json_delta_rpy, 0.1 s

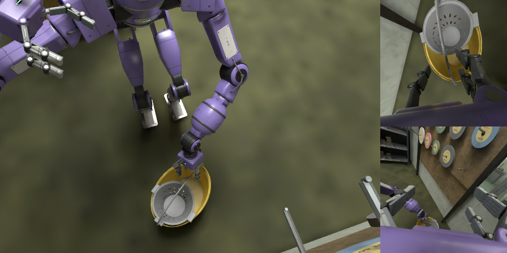R 397 -197 1302, 62 72 -32, 78 -61 13, 128. L 572 12 438, 33 -12 -94, -80 -56 -21, 70. Camera 874 -89 1872, -35 12 -93, 31 95 0

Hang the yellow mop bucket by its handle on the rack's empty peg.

{"right": {"position": {"x": 0.0, "y": 0.1, "z": 0.0}}, "left": {"position": {"x": 2.1, "y": -2.4, "z": -18.0}, "rotation": {"roll": -0.4, "pitch": 0.0, "yaw": -0.2}}}
